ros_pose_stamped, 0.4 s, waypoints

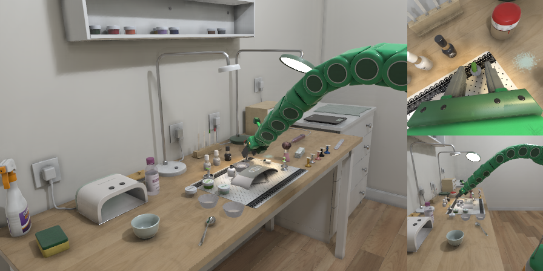R 887 402 46, 67 27 -69, 38 -93 0, 40. Camera -438 663 511, 96 -5 -27, -6 -100 -4
pose: {position: {x: 0.8875, y: 0.4023, z: 0.0460}, orientation: {x: -0.902, y: -0.177, z: -0.386, w: 0.074}}
gripper: {position: 0.0399}

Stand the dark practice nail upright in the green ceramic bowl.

pose: {position: {x: 0.9013, y: 0.4085, z: 0.0477}, orientation: {x: -0.900, y: -0.169, z: -0.394, w: 0.072}}
